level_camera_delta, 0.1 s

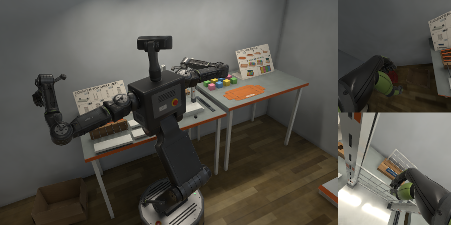R 24 805 1737, 2 100 0, -43 1 90, 0, tips 15 41 125, 24 55 125, 7 55 125, -10 43 56, -22 42 50. L -726 604 1112, -7 100 6, 81 9 -57, 56, tips 15 -11 124, 21 -82 125, 4 -83 125, -13 -82 122, -27 -85 109. Base. Camera 1798, -4 53 85, 100 7 0

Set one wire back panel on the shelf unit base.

R501501500500500500501t501512496i498493498m499495498r500499500l501499501 L500500500500500500501t500501500i500500500m500499500r500501500l500500499 B500500500
